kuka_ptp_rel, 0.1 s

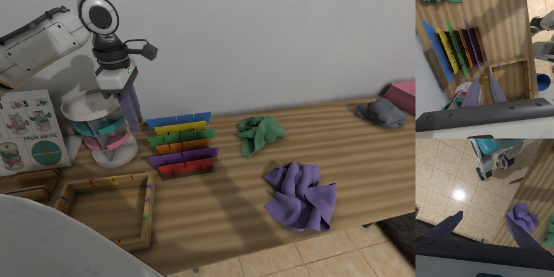R joints 115 70 -82 126 -63 110 -83, 310 -290 344, 0 0 -100, 58 81 0, 128. L joints 77 73 -58 106 92 -110 153, 404 401 264, 0 -1 -100, -85 -52 0, 28. Torso joints 391. Base. Camera 143 38 584, 64 33 -69, 46 -89 0

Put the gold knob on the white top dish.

L: PTP_REL {A1 0.74, A2 0.53, A3 0.63, A4 -3.99, A5 -0.72, A6 -1.51, A7 0.03}
L: GRIP(0.0)
